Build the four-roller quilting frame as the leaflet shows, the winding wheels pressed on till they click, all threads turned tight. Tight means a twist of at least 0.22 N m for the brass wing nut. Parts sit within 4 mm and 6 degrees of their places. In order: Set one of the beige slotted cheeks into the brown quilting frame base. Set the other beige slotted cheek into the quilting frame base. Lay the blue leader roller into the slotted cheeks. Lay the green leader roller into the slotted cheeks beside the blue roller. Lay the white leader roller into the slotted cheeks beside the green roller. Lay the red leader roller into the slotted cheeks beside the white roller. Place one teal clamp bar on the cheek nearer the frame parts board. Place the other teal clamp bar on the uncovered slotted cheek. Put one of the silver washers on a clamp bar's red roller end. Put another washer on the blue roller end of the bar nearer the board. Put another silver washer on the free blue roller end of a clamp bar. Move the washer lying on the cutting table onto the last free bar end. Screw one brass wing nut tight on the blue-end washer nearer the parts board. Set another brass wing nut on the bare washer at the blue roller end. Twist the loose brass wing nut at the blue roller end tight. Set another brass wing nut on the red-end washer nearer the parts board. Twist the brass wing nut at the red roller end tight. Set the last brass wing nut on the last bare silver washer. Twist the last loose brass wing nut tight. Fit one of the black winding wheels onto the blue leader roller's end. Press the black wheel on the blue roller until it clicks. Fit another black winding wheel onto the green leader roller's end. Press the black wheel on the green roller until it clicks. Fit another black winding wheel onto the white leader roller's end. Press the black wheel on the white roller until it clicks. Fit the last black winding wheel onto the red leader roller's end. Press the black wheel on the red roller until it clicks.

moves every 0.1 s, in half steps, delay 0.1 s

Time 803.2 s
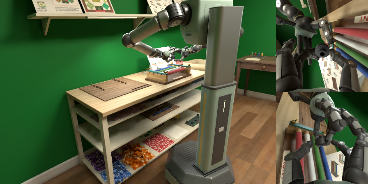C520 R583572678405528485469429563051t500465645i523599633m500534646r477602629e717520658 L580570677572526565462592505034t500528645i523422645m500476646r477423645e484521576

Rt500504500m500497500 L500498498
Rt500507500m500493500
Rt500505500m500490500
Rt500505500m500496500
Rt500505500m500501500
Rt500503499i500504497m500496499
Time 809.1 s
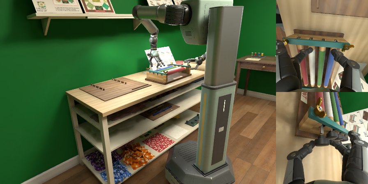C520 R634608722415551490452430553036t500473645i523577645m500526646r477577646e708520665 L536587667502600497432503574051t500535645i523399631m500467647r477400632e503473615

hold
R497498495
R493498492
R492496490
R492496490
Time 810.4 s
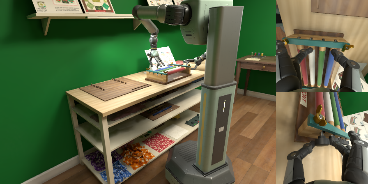C520 R630608719415551490452430553036t500473645i523577645m500526646r477577646e710520663 L536587667502600497432504574051t500535645i523399631m500467647r477400632e503473615

R492498490
hold
hold
hold
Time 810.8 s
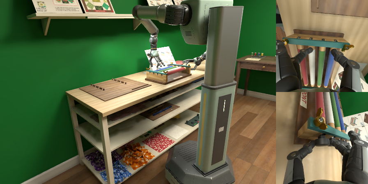C520 R629608718415551490452430553036t500473645i523577645m500526646r477577646e711520663 L536587667502600497432504574051t500535645i523399631m500467647r477400632e503473615

Rt500504499m500494499 L498506498
Rt500499500m500499500 L499512496
Rm500501500 L501522496500500498500
Rt500499500 L501528496
Rt500499500m500501500 L499530496
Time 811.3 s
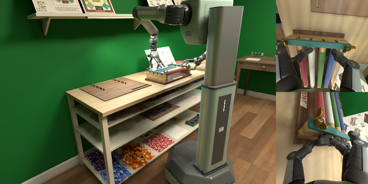C520 R629608718415551490452430553038t500472645i523577645m500528647r477577646e711520663 L536590667503600497432504574051t500535645i523399631m500467647r477400632e503475615

Rt500499500 L498526498
Rt500494500i500502499m500505500r500502499 L500518498
R500496498t500493500i500513493m500506500r500513493 L501514496
R509496506t500494500i500514492m500505500r500519489 L501508496
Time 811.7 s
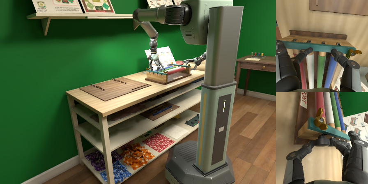C520 R629608718415551490452430553041t500470645i523577645m500529647r477578645e711520663 L536596667503600497432504573051t500535645i523399631m500467647r477400632e504480616

R517496516i500514492r500519488 L501510496500502498500
R515488526i500512492
R506478530i500510493r500508493
R489470524i500509493 Lt500501501
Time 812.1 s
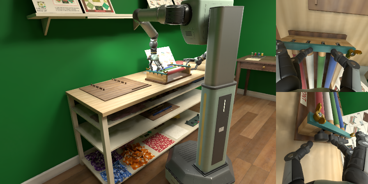C520 R632607721415551491452430553051t500465645i523593636m500534647r477597634e709520664 L536596667502600499433502574050t500534644i523399631m500467647r477400632e504480616

R475468513i500506495r500504497
R470476497
R477490485 Lt500502502
R476496478
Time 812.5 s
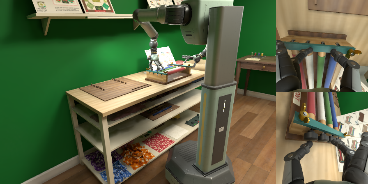C520 R629602725415552491452430553053t500464645i523602630m500534647r477602629e708518666 L535596667502600499432502574049t500533644i523399631m500467647r477400632e504480616

R472496478
R472496479t500502500 Lt500503502
Rt500503501
hold
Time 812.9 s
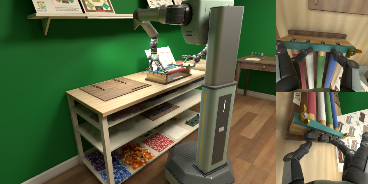C520 R629601725416553492451430551054t500462644i523602629m500534647r477602629e709517665 L536596667502600499432502574049t500534645i523399631m500467647r477400632e504480616

hold
R481498486t500504501 L499502494
R490496492 L499492494e509492506
R505484503t500505500 L497464487
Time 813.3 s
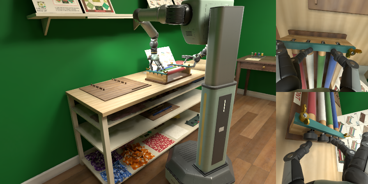C520 R629601725416554491450430551054t500463645i523602629m500534647r477602629e709517666 L536596667502600499433502574050t500535646i523399631m500467647r477400632e503479615

R525466516 L497432477t500501500
R549446519t500503500 L498412461t500499499
R563430510t500499500e531454499 L502408451
R570426497 L502428455
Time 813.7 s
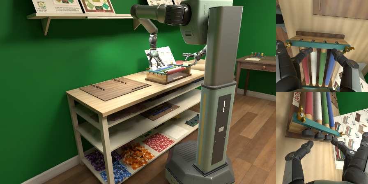C520 R633595728415552490451430552050t500467645i523602629m500534647r477602629e710514666 L535584662503600498433504574052t500536646i523399631m500467647r477400632e499470611

R570428487 L499450465t500499499
R552446485 L498478481
R531464490500498500500t500499500 L497494493
R511480494
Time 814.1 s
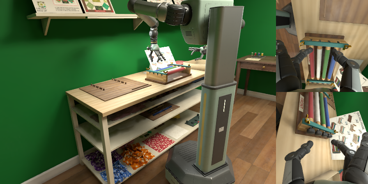C520 R648581727415552491452430553051t500465645i523602629m500534647r477602629e721504662 L536572655503600498433504574051t500535645i523399631m500467647r477400632e495463604

hold
R499498496 L498498498
hold
hold
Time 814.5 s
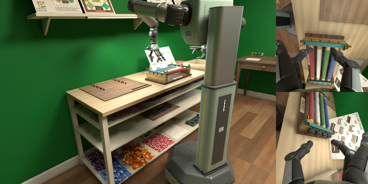C520 R649579727415552490451430553051t500465645i523602629m500534647r477602629e722502661 L535573656504600498433504574050t500534645i523399631m500467647r477400632e496463605

hold
hold
hold
hold
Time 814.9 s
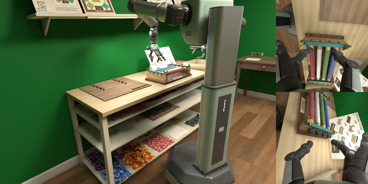C520 R650579727415552490452430553051t500465645i523602629m500534647r477602629e722502661 L536572656503600498433504574050t500534645i523399631m500467647r477400632e496463604

hold
hold
hold
hold
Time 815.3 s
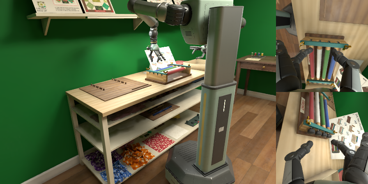C520 R650579727415552490451430553051t500465645i523602629m500534647r477602629e722502661 L536572656503600498433504574050t500534645i523399631m500467647r477400632e496463604

hold
hold
hold
hold
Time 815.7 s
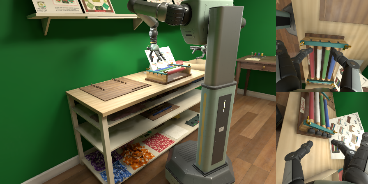C520 R650579727415552490452430553051t500465645i523602629m500534647r477602629e722502661 L536572656503600498433504574050t500534645i523399631m500467647r477400632e496463604

done
